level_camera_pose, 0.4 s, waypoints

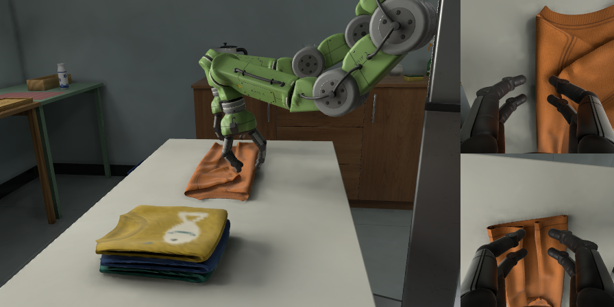R 3 363 1305, 25 97 -4, 95 -25 -16, 35, tips 18 -26 147, 18 26 147, -18 26 146, -18 -26 146. L 38 360 1014, 21 98 -3, -96 21 16, 36, tips 19 26 147, 18 -26 146, -18 -26 147, -18 26 146. Base. Camera 413, -1 31 95, 100 3 0
R501591576525597496595475484035t500500500i500500500m500500500r500500500 L509590503521598497404521516036t500500500i500500500m500500500r500500500 B500500500

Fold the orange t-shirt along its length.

R503586576515599498593485467035 L510585511512599498406512532036
